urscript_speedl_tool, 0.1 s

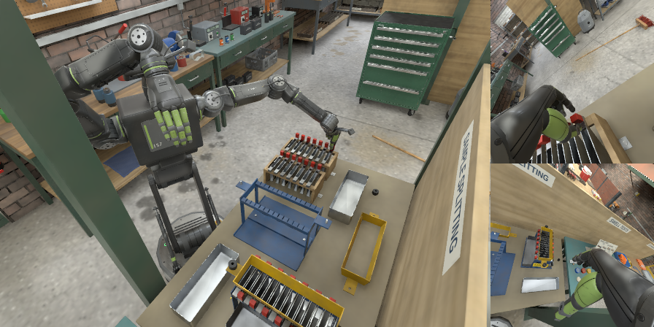R -190 399 598, 0 100 0, 45 0 -90, 96, tips 15 -12 123, 21 106 124, 4 106 125, -13 107 122, -28 104 102. L 420 897 1126, 0 100 0, -55 0 -83, 14, tips 15 -26 124, 16 -67 125, 6 -44 74, -10 -40 66, -21 -39 59. Base. Camera 1024, -3 67 75, 100 5 0

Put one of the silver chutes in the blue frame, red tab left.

speedl(in_tool([0.000, 0.000, 0.000, 0.00, 0.00, 0.00]), a=5) # right
rq_move(0) # right
set_thumb([0.000, 0.000, 0.000]) # right
set_index([0.000, 0.000, 0.000]) # right
set_middle([0.000, 0.000, 0.000]) # right
set_ring([0.000, 0.000, 0.000]) # right
set_little([0.000, 0.000, 0.000]) # right
speedl(in_tool([0.000, 0.000, 0.000, 0.00, 0.00, 0.00]), a=5) # left
rq_move(221) # left
set_thumb([-0.008, -0.035, -0.002]) # left
set_index([-0.004, 0.015, -0.004]) # left
set_middle([0.000, 0.000, 0.000]) # left
set_ring([0.000, 0.000, 0.000]) # left
set_little([0.000, 0.000, 0.000]) # left
set_base([0.000, 0.000, 0.00])
